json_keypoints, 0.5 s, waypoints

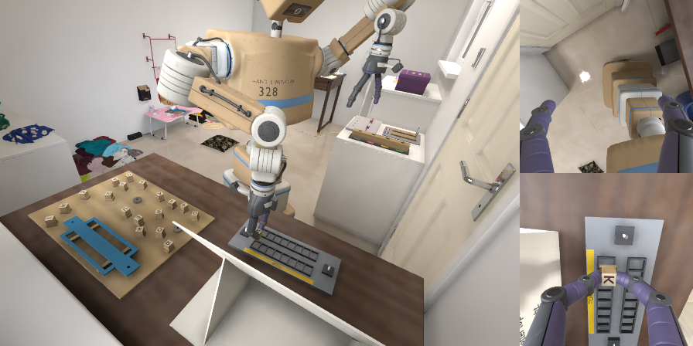R 438 -290 808, -1 2 -100, -50 87 2, 11, tips 0 -11 145, 0 16 146. L 309 201 1090, 0 0 -100, 0 -100 0, 126, tips 0 75 146, 0 -74 147. Base. Camera 802 -574 1292, -68 50 -54, 54 84 10
{"right": {"points": [438.4, -292.2, 927.5, 445.3, -303.1, 807.2, 430.0, -276.3, 807.9], "thumb": [0.0, -11.1, 145.1], "index": [0.0, 16.4, 145.8]}, "left": {"points": [308.6, 201.3, 1209.6, 308.6, 128.4, 1089.5, 308.7, 274.5, 1089.6], "thumb": [0.0, 74.6, 146.0], "index": [0.0, -74.0, 146.6]}, "base": [0.0, 0.0, 0.000]}

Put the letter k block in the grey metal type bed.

{"right": {"points": [440.9, -296.2, 907.4, 444.4, -300.4, 787.1, 434.5, -283.1, 787.9], "thumb": [0.0, 16.0, 129.1], "index": [0.0, -26.5, 117.4]}, "left": {"points": [308.4, 201.0, 1209.7, 308.5, 128.0, 1089.6, 308.6, 274.1, 1089.7]}}
